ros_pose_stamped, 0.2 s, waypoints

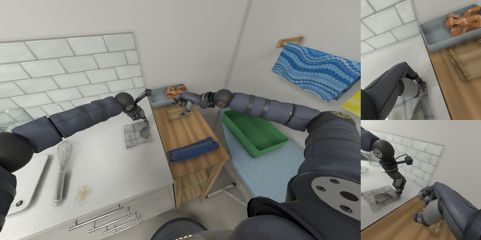R 567 -175 1041, 23 50 -84, 84 33 43, 25, tips 15 19 124, 15 75 126, 6 44 74, -10 40 66, -21 39 59. L 642 -15 943, -15 -31 -94, -96 -16 21, 0, tips 16 -39 125, 17 -52 126, 7 -45 63, -10 -43 56, -22 -42 51. Base. Head -20 46. Camera 126 -28 1443, 66 -24 -72, -34 -94 0
right_pose: {position: {x: 0.5665, y: -0.1746, z: 1.0410}, orientation: {x: -0.502, y: -0.816, z: -0.284, w: 0.036}}
right_gripper: {position: 0.0254}
right_thumb: {thumb_x: 0.0148, thumb_y: 0.0188, thumb_z: 0.1241}
right_index: {index_x: 0.0155, index_y: 0.0747, index_z: 0.1255}
right_middle: {middle_x: 0.0062, middle_y: 0.0438, middle_z: 0.0739}
right_ring: {ring_x: -0.0098, ring_y: 0.0401, ring_z: 0.0659}
right_little: {little_x: -0.0213, little_y: 0.0389, little_z: 0.0594}
left_pose: {position: {x: 0.6419, y: -0.0155, z: 0.9426}, orientation: {x: 0.761, y: -0.625, z: 0.039, w: 0.170}}
left_gripper: {position: 0.0000}
left_thumb: {thumb_x: 0.0156, thumb_y: -0.0392, thumb_z: 0.1251}
left_index: {index_x: 0.0166, index_y: -0.0517, index_z: 0.1256}
left_middle: {middle_x: 0.0067, middle_y: -0.0451, middle_z: 0.0630}
left_ring: {ring_x: -0.0099, ring_y: -0.0433, ring_z: 0.0559}
left_little: {little_x: -0.0218, little_y: -0.0421, little_z: 0.0506}
base: {forward: 0.0000, left: 0.0000, turn_left: 0.000}
head: {pan: -0.350, tilt: 0.797}

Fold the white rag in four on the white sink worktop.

right_pose: {position: {x: 0.5665, y: -0.1745, z: 1.0410}, orientation: {x: -0.502, y: -0.816, z: -0.284, w: 0.036}}
right_gripper: {position: 0.0253}
right_thumb: {thumb_x: 0.0149, thumb_y: 0.0186, thumb_z: 0.1242}
right_index: {index_x: 0.0154, index_y: 0.0747, index_z: 0.1255}
right_little: {little_x: -0.0211, little_y: 0.0389, little_z: 0.0591}
left_pose: {position: {x: 0.6408, y: -0.0162, z: 0.9374}, orientation: {x: 0.761, y: -0.625, z: 0.039, w: 0.170}}
left_thumb: {thumb_x: 0.0176, thumb_y: -0.0649, thumb_z: 0.1135}
left_index: {index_x: 0.0213, index_y: -0.0274, index_z: 0.1140}
left_middle: {middle_x: 0.0067, middle_y: -0.0452, middle_z: 0.0630}
left_ring: {ring_x: -0.0101, ring_y: -0.0431, ring_z: 0.0557}
left_little: {little_x: -0.0211, little_y: -0.0412, little_z: 0.0514}
